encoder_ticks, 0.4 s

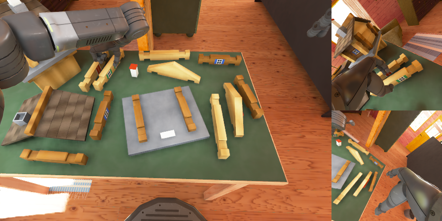R joints 141 69 -82 126 -83 98 -122, 386 -263 296, 0 0 -100, 100 0 0, 96, tips 15 -12 123, 24 105 124, 6 106 125, -10 40 67, -22 39 60. L joints 107 17 -109 67 63 -103 122, 645 227 54, 4 17 -98, -25 -95 -18, 36, tips 15 -22 124, 23 -72 125, 7 -72 125, -10 -40 66, -21 -39 60. Torso joints 171. Base. Camera 162 0 458, 55 2 -83, 2 -100 -1
3647,2828,1110,3482,1106,3160,661,96,15,-12,123,24,105,124,6,106,125,-10,40,67,-22,39,60,3267,2244,808,2809,2770,871,3440,36,15,-22,124,23,-72,125,7,-72,125,-10,-40,66,-21,-39,60,171,0,0,2048

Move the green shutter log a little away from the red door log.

3647,2827,1110,3482,1106,3160,662,96,15,-12,123,23,106,124,6,106,125,-10,41,66,-22,39,60,3234,2249,806,2805,2750,898,3450,36,15,-21,124,23,-73,125,7,-72,125,-10,-40,65,-21,-39,60,171,0,0,2048
